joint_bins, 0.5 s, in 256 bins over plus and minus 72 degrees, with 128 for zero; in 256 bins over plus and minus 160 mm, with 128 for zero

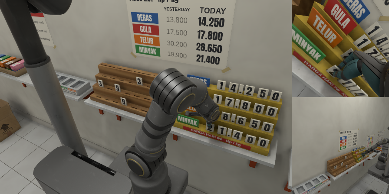R joints -84 -17 -105 136 -3 1 -21, 432 -101 919, 7 0 -100, 100 -4 7, 1, tips 12 28 105, 13 46 106, 6 37 60. Torso joints 542. Base. Camera -283 -259 1585, 67 46 -57, 51 -86 -9

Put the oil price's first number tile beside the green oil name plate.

164 130 164 128 130 138 128 86 128 119 127 129 140 127 128 128 129 128 128 128 128
